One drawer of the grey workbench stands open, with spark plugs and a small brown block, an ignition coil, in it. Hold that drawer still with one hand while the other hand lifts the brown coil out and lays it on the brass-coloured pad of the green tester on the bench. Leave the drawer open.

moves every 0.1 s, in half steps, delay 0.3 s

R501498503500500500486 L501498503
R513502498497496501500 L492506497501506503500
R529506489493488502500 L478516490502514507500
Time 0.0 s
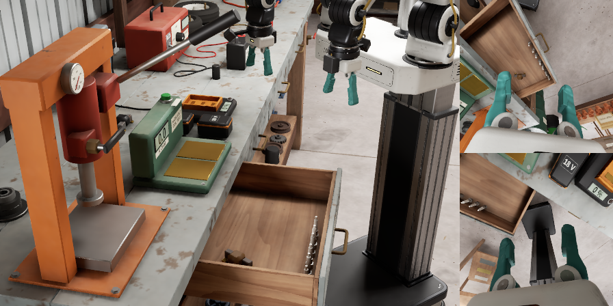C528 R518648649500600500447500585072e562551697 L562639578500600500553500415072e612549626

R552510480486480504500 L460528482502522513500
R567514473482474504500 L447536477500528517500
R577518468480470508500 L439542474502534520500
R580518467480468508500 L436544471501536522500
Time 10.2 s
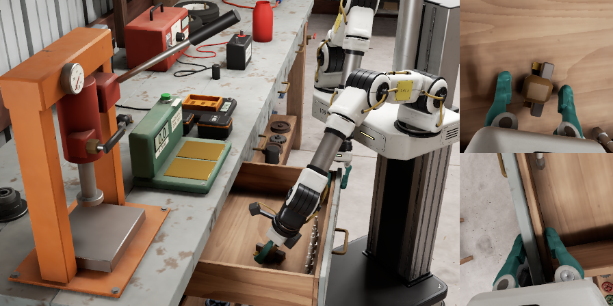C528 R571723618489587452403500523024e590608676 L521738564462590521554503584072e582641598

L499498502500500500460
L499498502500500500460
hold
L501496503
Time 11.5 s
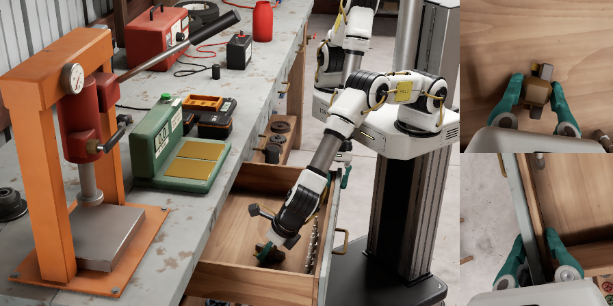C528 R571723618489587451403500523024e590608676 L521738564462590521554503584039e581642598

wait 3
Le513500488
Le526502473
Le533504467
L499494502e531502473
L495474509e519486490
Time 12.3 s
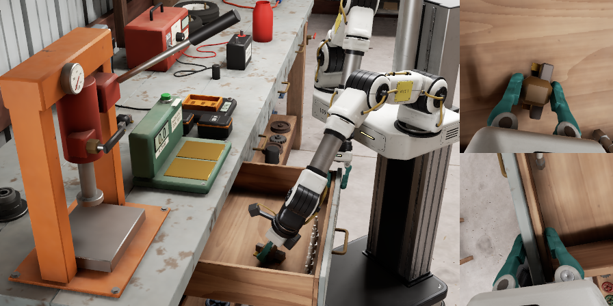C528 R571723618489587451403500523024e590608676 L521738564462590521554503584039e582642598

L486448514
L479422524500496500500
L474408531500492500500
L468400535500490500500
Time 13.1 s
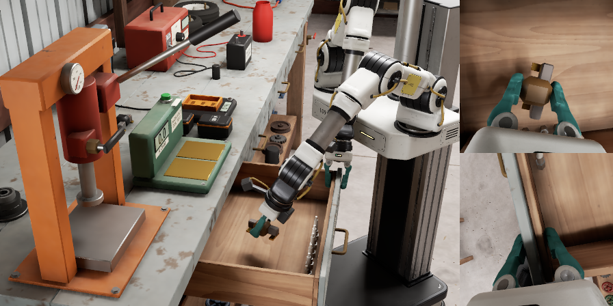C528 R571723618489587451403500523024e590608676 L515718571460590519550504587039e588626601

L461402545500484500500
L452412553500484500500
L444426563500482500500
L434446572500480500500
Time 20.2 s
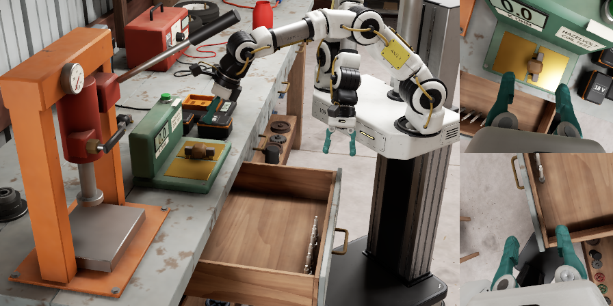C528 R572699622489587451403500523056e585596699 L485666613457590501510504599062e583613634

hold
hold
hold
hold
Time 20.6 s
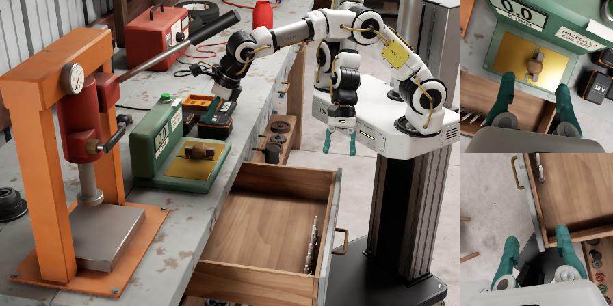C528 R572699622489587451403500523056e585596699 L485666613457590501510504599062e583613634

done
